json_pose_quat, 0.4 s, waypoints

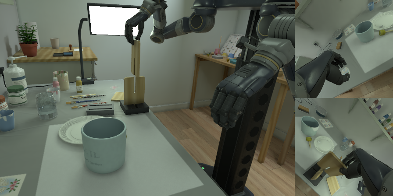R 425 -241 1091, 2 -6 -100, 98 22 1, 1, tips 15 38 124, 20 55 125, 5 53 125, -12 50 122, -28 52 109. L 376 362 981, 0 0 -100, -100 0 0, 29, tips 15 -25 124, 21 -69 125, 4 -69 125, -12 -70 122, -28 -72 109. Base. Camera 719 692 1196, -35 -86 -37, -93 36 5
{"right": {"position": [0.425, -0.241, 1.091], "rotation": [0.026, 0.626, 0.780, -0.015], "gripper": 0.001, "thumb": [0.015, 0.038, 0.124], "index": [0.020, 0.055, 0.125], "middle": [0.005, 0.053, 0.125], "ring": [-0.012, 0.050, 0.122], "little": [-0.028, 0.052, 0.109]}, "left": {"position": [0.376, 0.362, 0.981], "rotation": [0.001, 0.707, -0.707, 0.000], "gripper": 0.029, "thumb": [0.015, -0.025, 0.124], "index": [0.021, -0.069, 0.125], "middle": [0.004, -0.069, 0.125], "ring": [-0.012, -0.070, 0.122], "little": [-0.028, -0.072, 0.109]}, "base": [0.000, 0.000, 0.000]}

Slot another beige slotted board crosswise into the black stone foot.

{"right": {"position": [0.425, -0.242, 1.059], "rotation": [0.031, 0.629, 0.777, -0.019], "gripper": 0.000, "thumb": [0.018, 0.071, 0.108], "index": [0.020, 0.037, 0.117], "middle": [0.005, 0.047, 0.121], "ring": [-0.012, 0.046, 0.119]}, "left": {"position": [0.376, 0.363, 0.981], "gripper": 0.030, "index": [0.021, -0.070, 0.125]}}
